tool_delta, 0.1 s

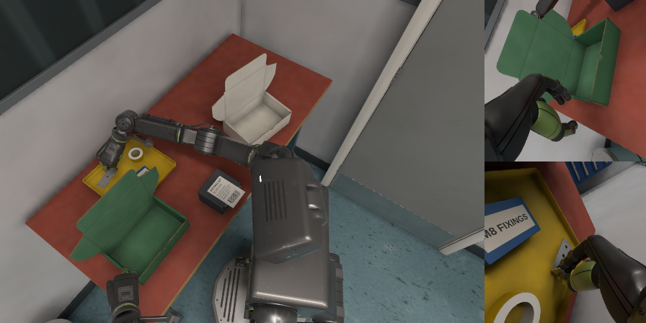R -466 1058 599, -31 94 14, -43 -1 -90, 0, tips 14 40 124, 22 51 126, 5 52 124, -10 40 63, -21 39 57. L -292 937 131, -35 93 7, 17 14 -98, 38, tips 15 -21 124, 24 -73 125, 6 -73 125, -10 -40 66, -22 -39 60. Base. Camera 1969, 3 86 51, 100 -3 0

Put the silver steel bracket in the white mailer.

R492498462500500500500t505530485i497482491m500486492r500500498l501500498 L500500500500500500501t500500500i500500500m500499500r500500499l500500500 B500500500
